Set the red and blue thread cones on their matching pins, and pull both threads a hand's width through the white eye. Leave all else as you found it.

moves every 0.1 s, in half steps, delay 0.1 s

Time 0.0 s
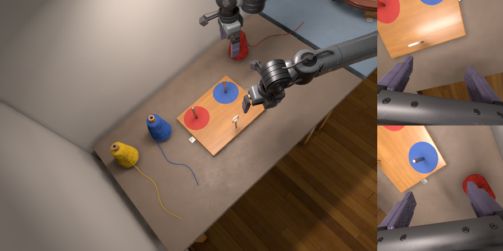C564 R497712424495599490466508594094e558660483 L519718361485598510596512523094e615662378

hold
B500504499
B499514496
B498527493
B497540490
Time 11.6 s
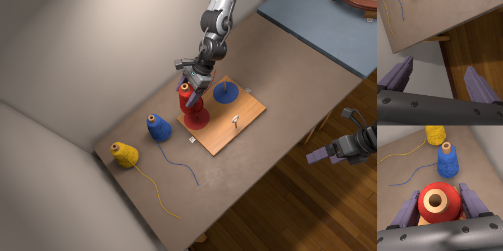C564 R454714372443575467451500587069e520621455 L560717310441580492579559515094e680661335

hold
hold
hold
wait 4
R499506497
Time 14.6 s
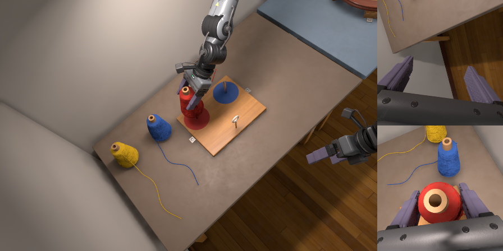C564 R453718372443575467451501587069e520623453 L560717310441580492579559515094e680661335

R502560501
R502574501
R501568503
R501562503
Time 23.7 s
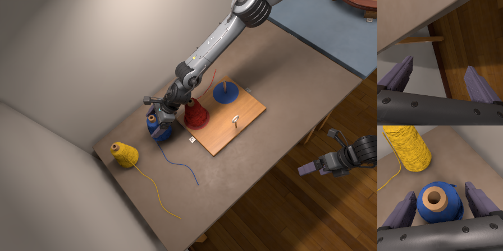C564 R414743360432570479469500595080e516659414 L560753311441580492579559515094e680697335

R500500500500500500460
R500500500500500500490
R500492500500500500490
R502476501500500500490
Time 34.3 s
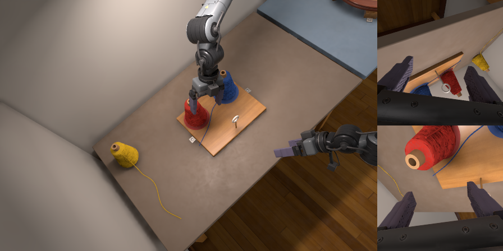C564 R472722365481593468584532545094e514646454 L538746330425565511439438451094e656687281

hold
R498504495498504499500 L497500501497504501500
R493524478499528491500 L493498508479520506500
R484548461499554483500 L487494514460538512500
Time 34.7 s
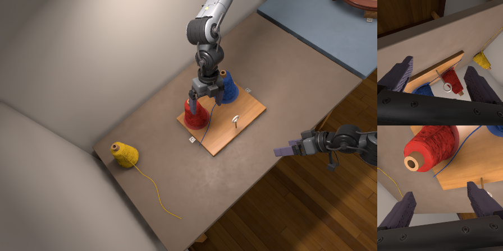C564 R472723365481593468585532542094e514647454 L538746331424564512438437453094e656687281

R479556451499568483500 L480490514451546515500
R481556451499570483500 L480492514448546516500
R483552458501564485500 L481494519447546518500e458478481
R485546463499558489500 L481494519447546518500
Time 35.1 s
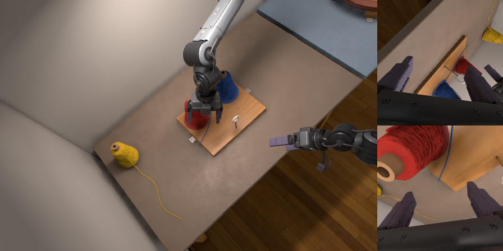C564 R468734355481595477598519498094e514655437 L535744334422561515438421499094e649683277

R487534470500544494500 L482492517447544518500
R492524480499530496500 L483492519449544519500
R494510492501516498500 L483492519447544518500
R498504499500504500500 L480492516447542520500
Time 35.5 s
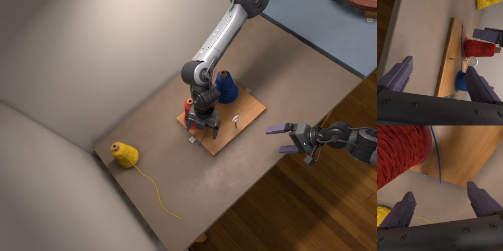C564 R466742349481597484593513464094e515659423 L531743338420557519458424549094e639679274

L479492518446540522500
L481492519446540522500
L483492519446540522500
L482494515444538521500
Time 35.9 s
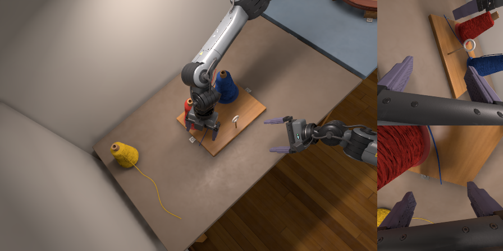C564 R465743349480597484592513463094e515659423 L526741342417552522490449585094e630674273

L482492517444538523500
L482492517444538523500e450472504
L481492519444536523500
L482492517445534526500
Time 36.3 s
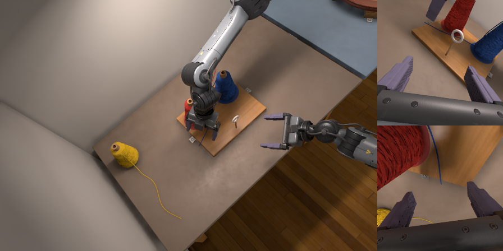C564 R465743349480597484592513463094e515659423 L523739346416548524519485597094e620669274

L482494517445534526500
L482494517443534525500
L481492519443532525500
L482492517442530527500
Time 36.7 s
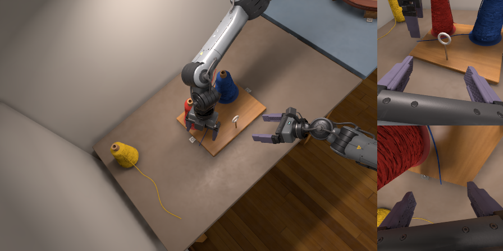C564 R466743349480597484592513463094e515659423 L519738349414543527543531585094e610664277

R500500500 L484492516447528524500
L487494514452524522500
L488496511464518517500
L493498508475512511500
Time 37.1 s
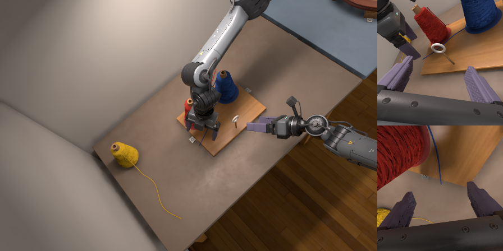C564 R465743349480597484592513463094e515659423 L514736353412538530548573548094e602659282

L497498503487506506500
hold
hold
hold
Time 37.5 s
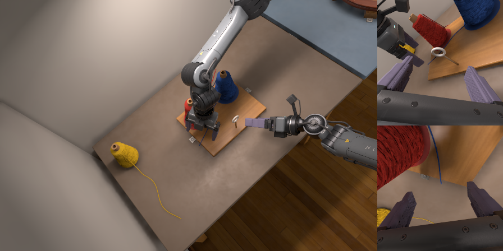C564 R465743349480597484592513463094e515659423 L513736354412536531546581536094e600658284

R500500500500500500460 L500500500500500500460
R500500500500500500460 L500500500500500500460
R500500500500500500460 L500500500500500500460
hold
R500500500500500500460
R500500500500500500460 L500500500500500500460
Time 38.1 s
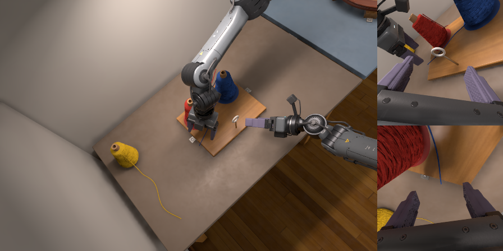C564 R465743349480597484592513463080e515659423 L513736354412536531546581536093e600658284

R500500500500500500460 L500500500500500500460
R500500500500500500473 L500500500500500500469
hold
hold
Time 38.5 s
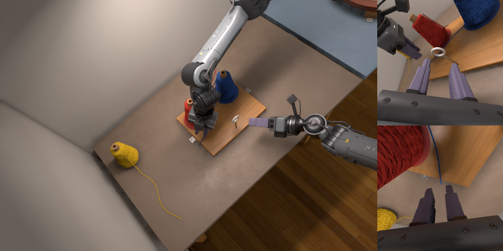C564 R465743349480597484592513463017e515659423 L513736354412536531546581536028e600658284

R500502500 L500500500501500498500
R501514504504496495500 L500500500510496495500
R501530511508490488500 L500500500520492492500
R502546513512484483500 L502500501533486490500
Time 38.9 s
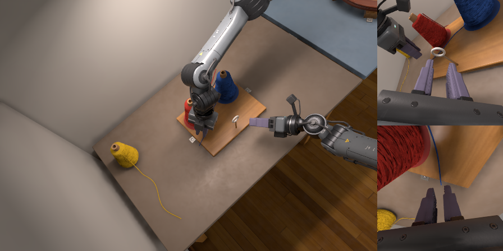C564 R465744349482597485593512464017e515659421 L513736354412537531547579539026e600658283

R503558516513482481500 L500500500543482485500e519518494
R504554514510486484500 L501500498553478482500
R501542509505492491500 L500498500558476480500
R500532506504496495500 L502502501555478481500
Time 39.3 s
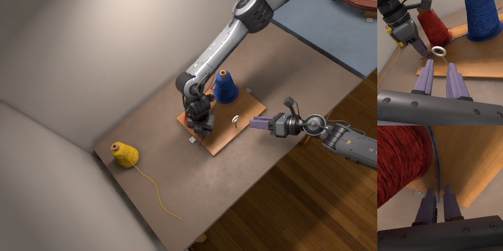C564 R466756352496600492597502476017e517657406 L513736354412537531547557567026e605662282

R501524504 L499500502548480483500
R498512499 L499500497536484487500
R497504503 L500498500524490491500
L502500501512494496500
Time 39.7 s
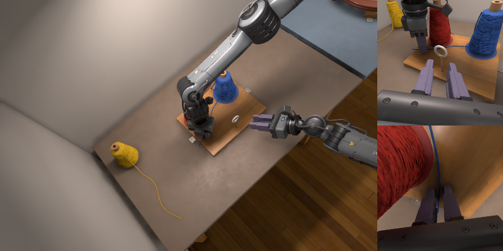C564 R466760353499600493598500478016e520655395 L513736354412537531540522589026e611668281

L500500500504498499500
hold
hold
R499504502499500502484
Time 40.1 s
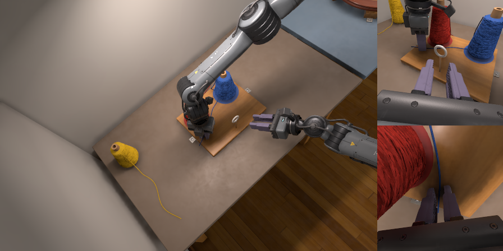C564 R466760353499600493598500478016e520655395 L513736355412537531539516591026e612669281

hold
hold
hold
hold
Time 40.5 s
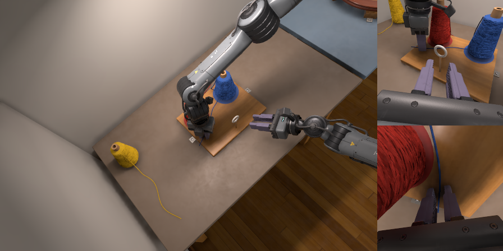C564 R466760353498600493598500478017e519656397 L513736355412537531539516591026e612669281

R497504503
R497502503
R499486504 L499498502498504493500
R502468505499496502500 L500494506497508484500
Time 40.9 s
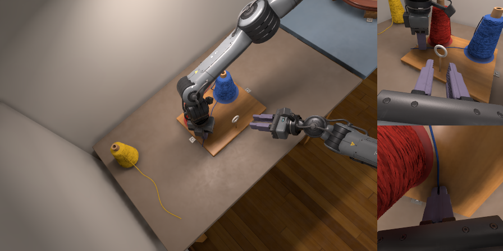C564 R466760353499600493598500478002e519656396 L513736354412537531539516591026e612669281

R509460511497486503500 L497492508498510482500
R518458517496478505500 L501492509498510480500
R523458520494474506500 L503494510497512478500
R529456527492464510500 L503490510498514476500
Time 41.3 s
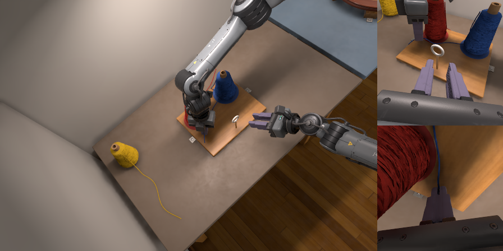C564 R468752355496600491599503487002e515658414 L513735356420548536546512588026e609663277

R538454536490450516500 L503488510497516472500
R547454541489440520500 L504488512497516472500
R550454545490436522500 L505492510497514478500
R551458543492440525500 L503496503499510485500
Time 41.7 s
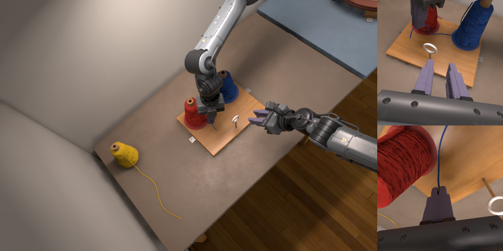C564 R476742363489598482596515522002e515656439 L514732358435563543558504582026e603654276

R549466536494446523500
R543482523496456518500 L500500500
R530504510496472511500
R519514500498486506500
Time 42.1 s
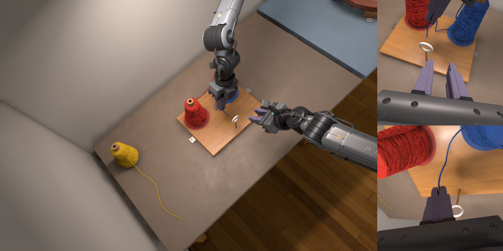C564 R486735371482594472576531557002e518650460 L515731359442567545561500579026e601651276

hold
hold
hold
hold
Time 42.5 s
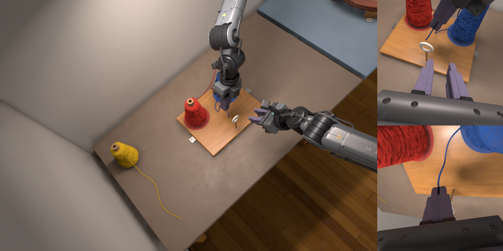C564 R489737371481594470571534561002e519650461 L515731359442567545561500579026e601651276

hold
hold
hold
hold
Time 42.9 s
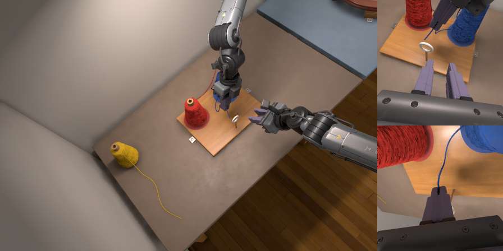C564 R488737371481594470571534561002e519650461 L515731359442567545561500579026e601651276

hold
hold
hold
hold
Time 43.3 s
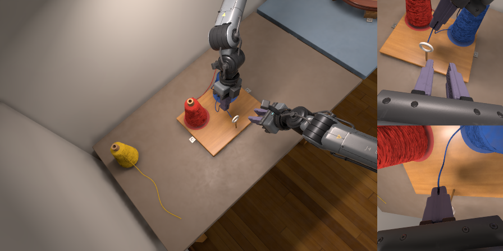C564 R488737371481594470572534561002e519650461 L515731359442567545561500579026e601651276

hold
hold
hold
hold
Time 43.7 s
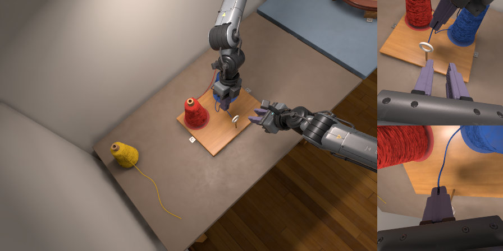C564 R488737371481594470572534561002e519650461 L515731359442567545561500579026e601651276

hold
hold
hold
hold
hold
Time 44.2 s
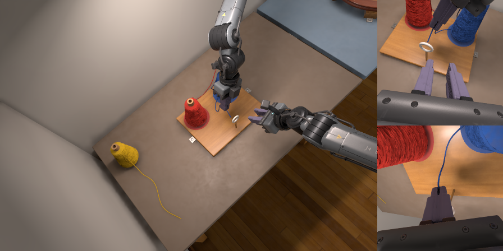C564 R488737371481594470572534561002e519650461 L515731359442567545561500579026e601651276

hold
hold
R501502498 L491508497502506501500
R503502497 L478518490504512501500
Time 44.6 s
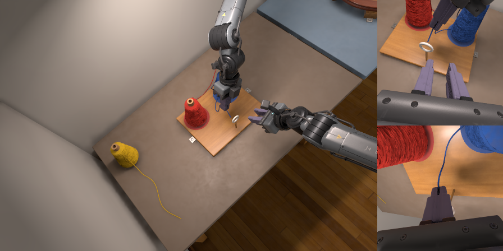C564 R488737371481594470572534561002e519650461 L515731359442567545561500579026e601651276

R501502496 L465528486503518503500
L457536483504520506500
L456538491504518506500
L464536500504514506500
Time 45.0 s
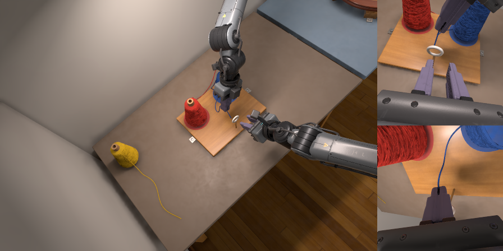C564 R489737370481594470572534561002e519651461 L506738355447564555572500570026e598653281

L473528510503508503500
L483518511
L491508508
hold
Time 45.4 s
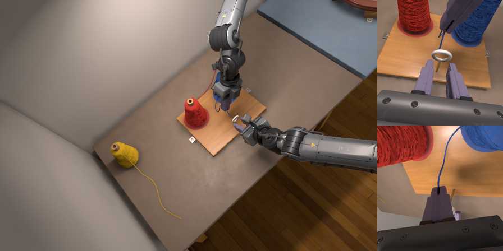C564 R489737370481594470572534561002e519651461 L501744357449562559575500566026e595657291

hold
hold
hold
hold
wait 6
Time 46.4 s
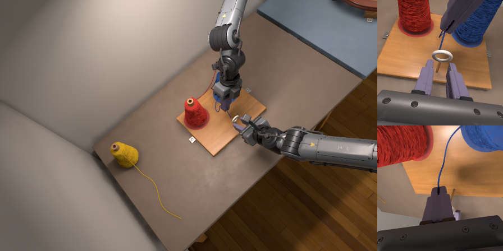C564 R489737370481594470572534561002e519651461 L501744357448562559575500566026e595657291

hold
hold
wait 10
R504498501493498496500 L500502500
R506498502488496492500 L500502500501500503500
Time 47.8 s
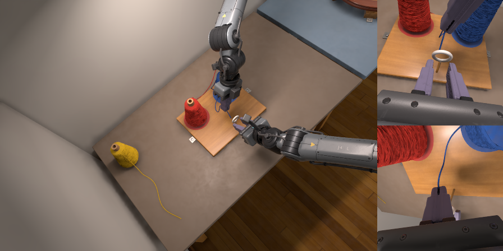C564 R489737370481594470572534561002e519651461 L501744357448562559575500566026e595657291

R508498503485496489500
R508498501487496489500 L500500500502500501500
R506502494492498493500 L498500499502500501500
R508508488 L498500499503500503500
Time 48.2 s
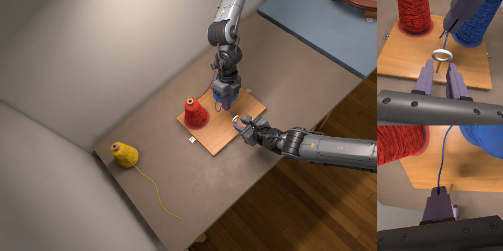C564 R490737371489591461572534560002e521649465 L501744357448561560575500566026e595658291

R511512485
R511512485 L499502497501500503500
R509510486
R509508486 L498500499502500501500
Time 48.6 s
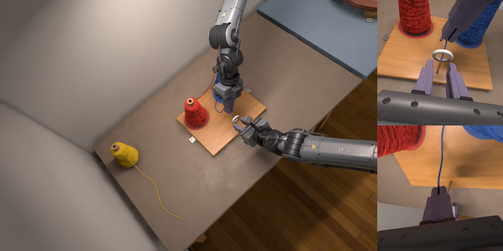C564 R492739368491591460573534560002e521651463 L501744357447559561575500566026e596659291

R510508484 L500500500504500501500
R509506486
R507504492 L500500500
hold
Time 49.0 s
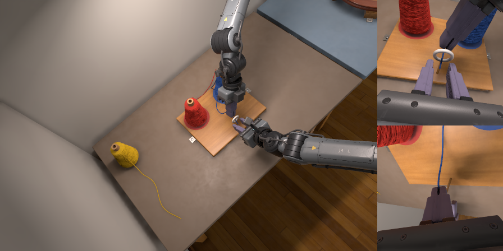C564 R494741365491591460573534560002e521653461 L501744357446558562575500566026e596660292

hold
hold
hold
hold
hold
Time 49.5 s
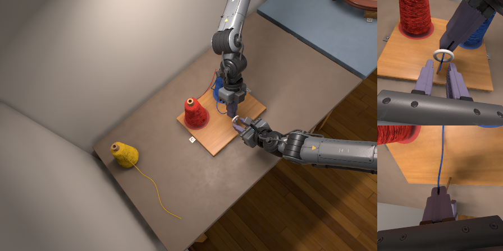C564 R495741364490591460573534560002e521654461 L500744357446558562575500566026e596660292

hold
hold
hold
hold
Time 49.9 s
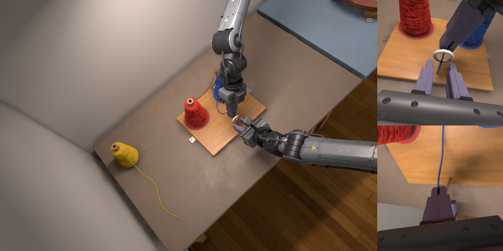C564 R495741364490591460573534560002e521654461 L500744357446558562575500566026e596660292

hold
hold
hold
hold
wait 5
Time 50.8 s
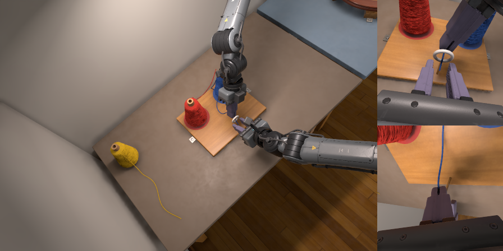C564 R495741364490591460573534560002e521654461 L500744357446558562575500566026e596660292

hold
hold
L500500500499500502474
hold
hold
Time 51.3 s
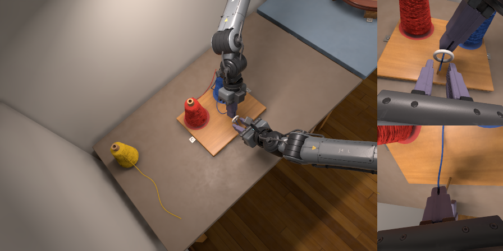C564 R495741364490591460573534560002e521654461 L500744357446557561575501566026e596660292

hold
hold
hold
hold
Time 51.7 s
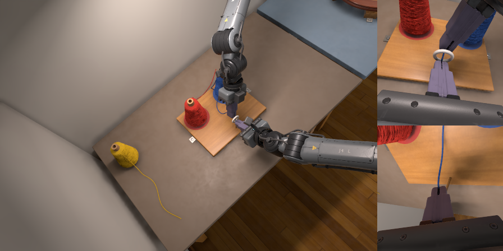C564 R495741364490591460573534560002e521654461 L500744357446557561575501566000e596660292

hold
R500500500500500500524
hold
hold
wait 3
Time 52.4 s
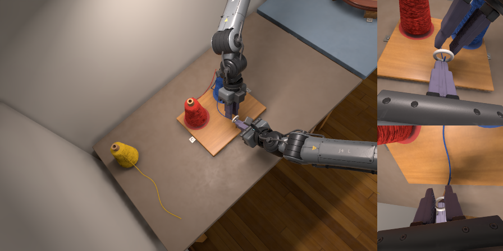C564 R495741364490591460573534560026e521654461 L500744357446557561575501566000e596660292

R501492504 L504500493
R499476515 L513502479
R503458528501504498500 L521506463
R509444547503510499500 L528514448
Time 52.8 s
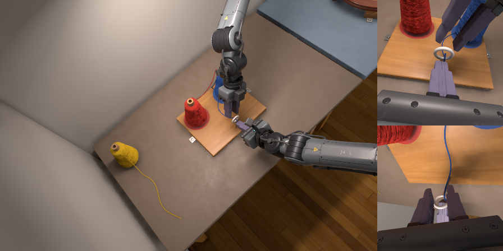C564 R495738366491591460573534560026e521652462 L502744355446557561575501566000e597659289

R522436567504518499500 L532524443
R533436583507528498500 L531534445
R541446596510538497500 L528542448
R540456605509546499500 L526548450
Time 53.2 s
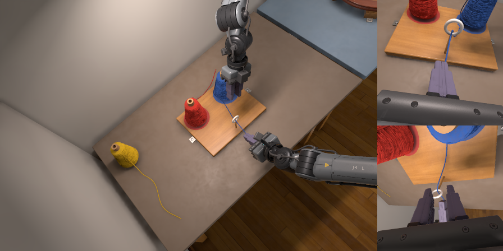C564 R499725380486592464581532550026e523640475 L508749343446557561575501566000e603661282

R528476609508550501500 L520544454
R504506611508552501500 L516538465
R480536607506552502500 L510524478
R461560595504548506500 L503512491
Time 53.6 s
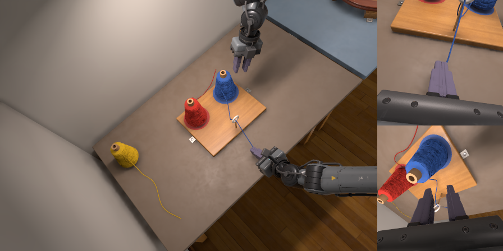C564 R505720404475594478594529519026e530625488 L513759334446557562575501566000e606665283

R451574583504544508500
R444580572502538507500
R445580564499534508500 L501498498
R447576556499530508500
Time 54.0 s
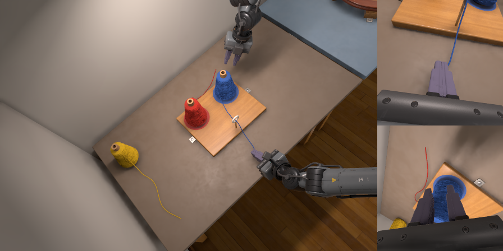C564 R494735422465593490593534487026e532624490 L513760332446557561575501566000e607666284

R455564546500524506500
R468546533501518504500
R480526521499510504500
R491512508499504502500
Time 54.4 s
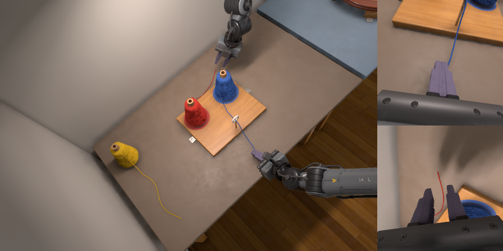C564 R485749433460591497588538470026e532632488 L514760332446557561575501566000e607666283

hold
hold
hold
hold
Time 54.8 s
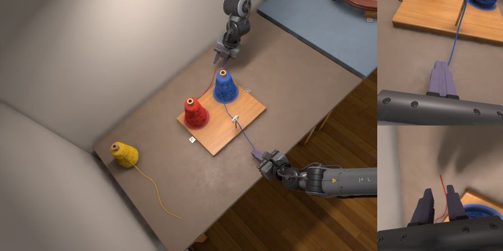C564 R483751434459591498587538468026e532633487 L514760332446557561575501566000e607666283

hold
hold
hold
hold
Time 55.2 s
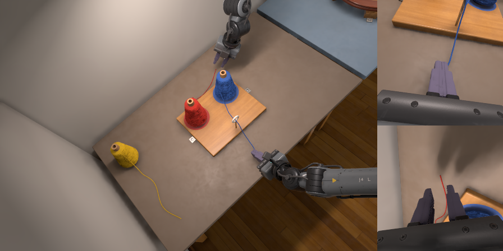C564 R483751434459591498587538468026e532633487 L514760332446557561575501566000e607666283

hold
hold
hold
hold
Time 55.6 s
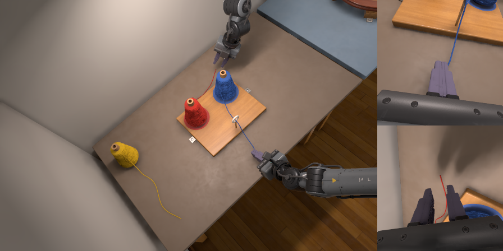C564 R483751434459591498587538468026e532633487 L514760332446557561575501566000e607666283

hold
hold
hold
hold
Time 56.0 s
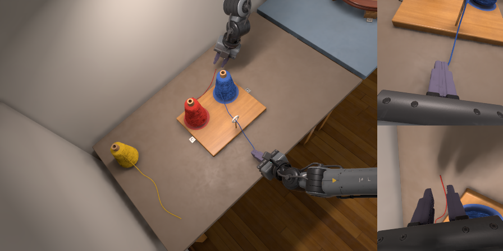C564 R483751434459591498587538468026e532633487 L514760332446557561575501566000e607666283

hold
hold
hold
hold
